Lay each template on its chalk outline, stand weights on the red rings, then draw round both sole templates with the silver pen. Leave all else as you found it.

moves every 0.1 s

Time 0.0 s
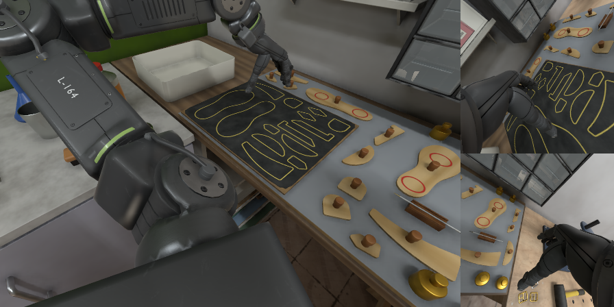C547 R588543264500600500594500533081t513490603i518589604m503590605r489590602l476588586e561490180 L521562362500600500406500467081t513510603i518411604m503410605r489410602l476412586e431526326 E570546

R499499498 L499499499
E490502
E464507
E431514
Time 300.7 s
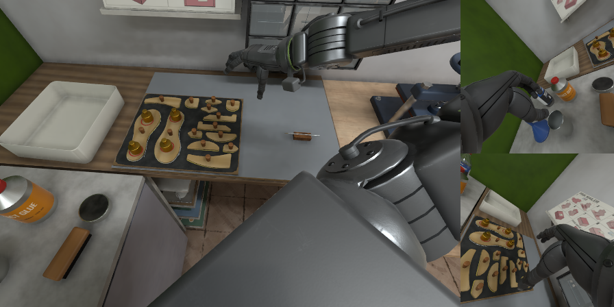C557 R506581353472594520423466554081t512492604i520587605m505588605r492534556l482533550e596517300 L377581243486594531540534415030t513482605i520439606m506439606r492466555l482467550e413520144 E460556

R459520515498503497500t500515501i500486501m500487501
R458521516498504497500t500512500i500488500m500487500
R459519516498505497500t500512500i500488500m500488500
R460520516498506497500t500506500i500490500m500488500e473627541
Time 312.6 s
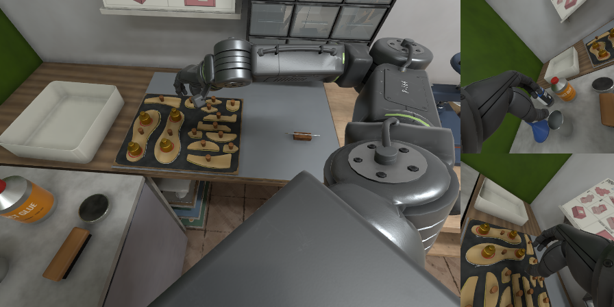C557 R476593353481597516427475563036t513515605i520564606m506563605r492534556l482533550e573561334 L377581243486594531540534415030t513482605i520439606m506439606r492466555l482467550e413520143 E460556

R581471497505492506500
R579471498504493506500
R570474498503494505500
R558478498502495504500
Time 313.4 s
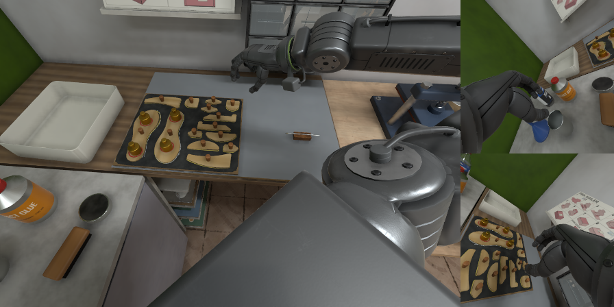C557 R507581353472594520423466554036t512515605i520564606m506563605r492534556l482533550e604537300 L377581243486594531540534415030t513482605i520439606m506439606r492466555l482467550e413520144 E460556

hold
hold
hold
hold
R500500498
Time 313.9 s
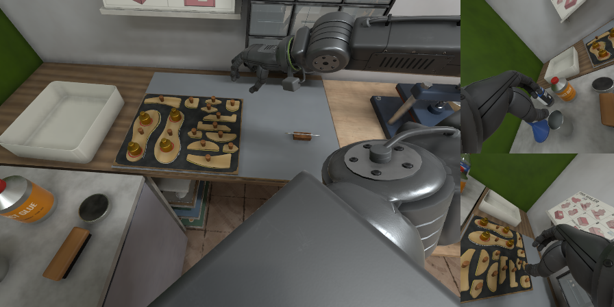C557 R507581353472594520423466554036t512515605i520564606m506563605r492534556l482533550e604537300 L377581243486594531540534415030t513482605i520439606m506439606r492466555l482467550e413520144 E460556

hold
hold
hold
R485508502499499499500t500503500i500497500m500497500
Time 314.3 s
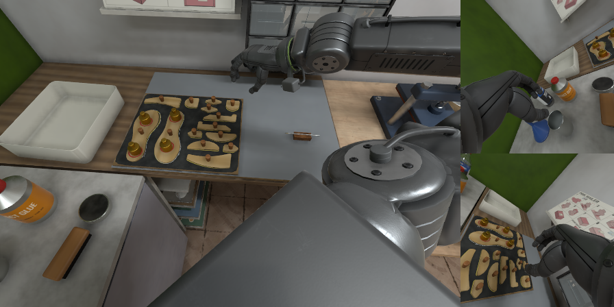C557 R507581352472594520423466554036t512515605i520563606m506563605r492534556l482533550e604537300 L377581243486594531540534415030t513482605i520439606m506439606r492466555l482467550e413520144 E460556

R468517505498497498500t500505499i499497499m500498499
R447529509497495496500t500503500i500498500m500498500
R435536512497493495500t500504500i500497500m500498500
R428540513497492493500t501508498i500495499m500496499r500500498l500500499
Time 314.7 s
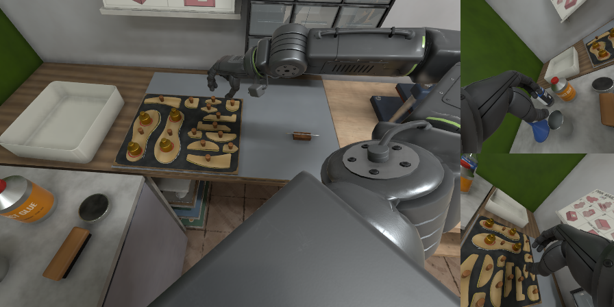C557 R490591355476596515418471550028t513519604i520560605m506560605r492534556l482533550e595547317 L377581243486594531540534415030t513482605i520439606m506439606r492466555l482467550e413520144 E460556

R425541512496491493500t500499500i499500500m499500500r500499500l500500501
R425541511496491492500i500502500m500501500e423549550
R425541510496490492500m500502501r500500501
R425541510497490491500
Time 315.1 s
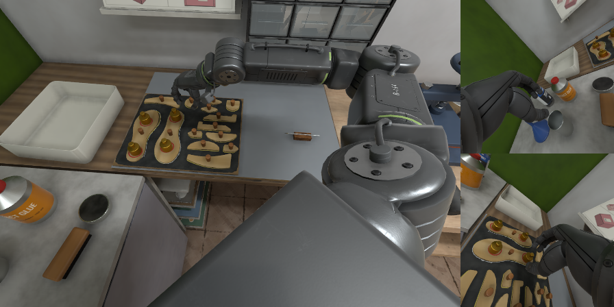C557 R465605359484598507411482542030t513518604i520560605m505560605r492533556l482533550e571565335 L377581243486594531540534415030t513482605i520439606m506439606r492466555l482467550e413520143 E460556

R425541511497490491500
R425541511497490491500
R425541511498491492500
R426543511498491492500
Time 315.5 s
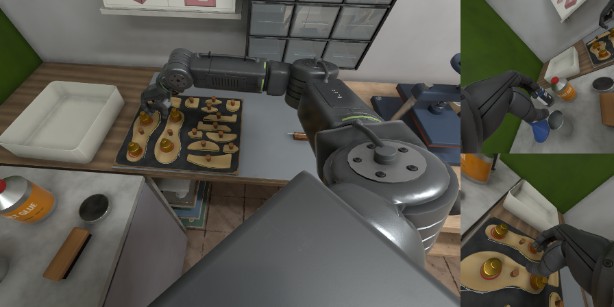C557 R440619363494600501406494532030t512518604i520561605m505561605r492534556l482533550e542574341 L378581243486594531540534415030t513482605i520439606m506439606r492466555l482467550e414520143 E460556

R430544511499492493500
R444543508500494495500
R461539506
R480527503501499499500
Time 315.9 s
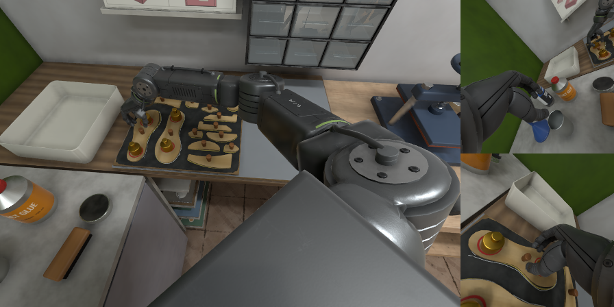C557 R422634366500600499403500526030t512518604i520561605m505561605r492534556l482533550e516579336 L378581243486594531540534415030t513482605i520439606m506439606r492466555l482467550e414520143 E460556

R493514502
hold
hold
hold
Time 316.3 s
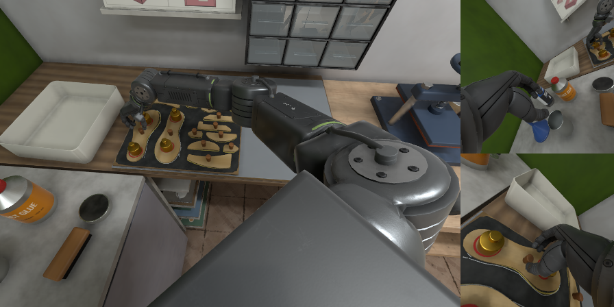C557 R420636367500600500403500526030t513518604i520561605m505561605r492534556l482533550e512581335 L378581243486594531540534415030t513482605i520439606m506439606r492466555l482467550e414520143 E460556

hold
hold
R501499500
R502499501
hold
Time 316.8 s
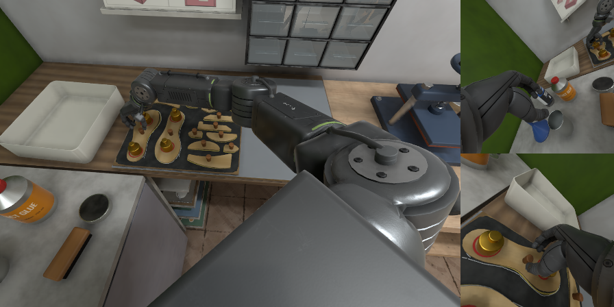C557 R420636367500600500403500526030t513518604i520561605m505561605r492534556l482533550e512581335 L378581243486594531540534415030t513482605i520439606m506439606r492466555l482467550e414520143 E460556

hold
hold
R501499500
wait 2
R501506500t500505500i500495500m500495500
